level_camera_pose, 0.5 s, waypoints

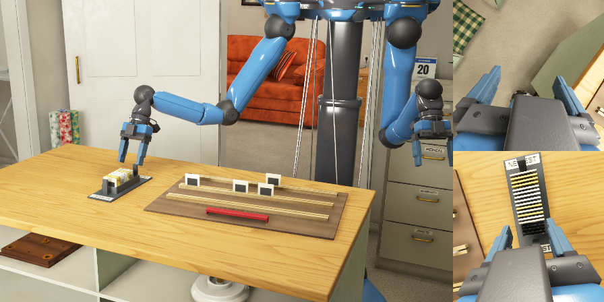R -315 545 1646, -19 90 -40, -91 0 42, 62. L 626 482 1465, 2 88 -48, -100 0 -5, 94. Base. Camera 629, 0 30 96, 100 -1 0
R421636661481590460409500542062 L656620616502588452400500495094 B500500500

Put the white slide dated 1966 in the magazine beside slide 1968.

R467635651486590459406500533062 L657620616
